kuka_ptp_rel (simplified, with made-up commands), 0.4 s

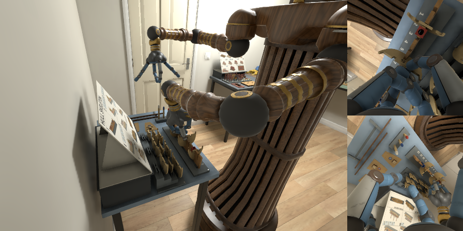R joints 94 92 -85 120 109 -85 -64, 483 -462 317, 0 29 -96, 0 96 29, 26, tips 0 -23 179, 146 0 158, 0 23 179, -143 0 160. L joints 13 80 -103 103 95 -82 -16, 457 -101 116, -31 4 -95, 27 96 -5, 0, tips 0 17 170, -25 0 113, -6 -1 172, 15 0 151. Torso joints 392. Base. Camera 812 544 645, -36 -80 -49, -92 39 4

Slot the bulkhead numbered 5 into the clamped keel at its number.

R: GRIP(25.6)
L: PTP_REL {A1 -0.07, A2 -0.68, A3 -0.53, A4 -0.50, A5 -0.71, A6 0.35, A7 -0.31}
